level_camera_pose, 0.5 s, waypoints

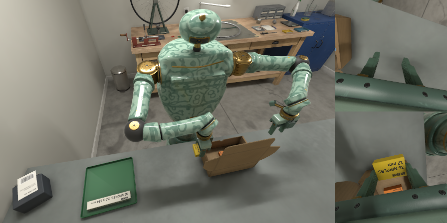R 145 711 422, -2 100 1, -13 -2 99, 61. L 556 683 506, 4 100 0, 98 -4 22, 51. Base. Camera 824, -2 72 70, 100 3 0
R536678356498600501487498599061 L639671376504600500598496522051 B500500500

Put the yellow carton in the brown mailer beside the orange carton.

R561678353499600500481499598055
